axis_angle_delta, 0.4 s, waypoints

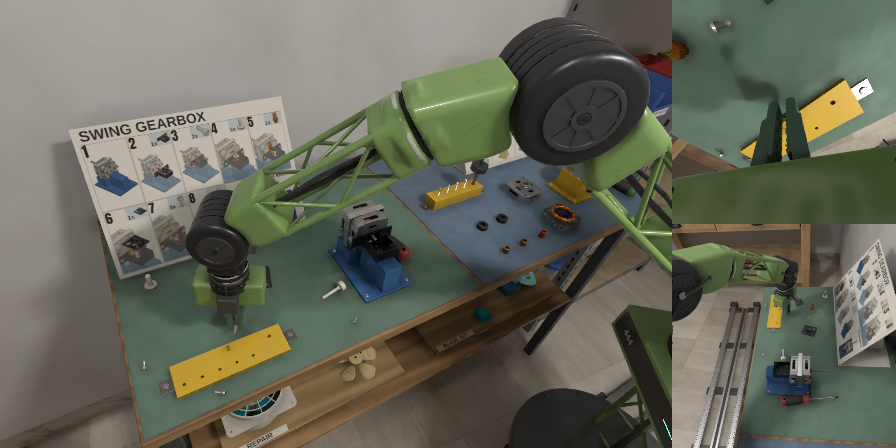R 997 127 18, 0 0 -100, -98 -20 0, 8. Base. Camera 794 536 680, 7 -74 -67, -98 -16 8

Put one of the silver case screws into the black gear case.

position: -5.9 -4.4 3.4; rotation: 0.08 0.07 -0.99 23.9; gripper: 0.0
base: 0.0 0.0 0.0
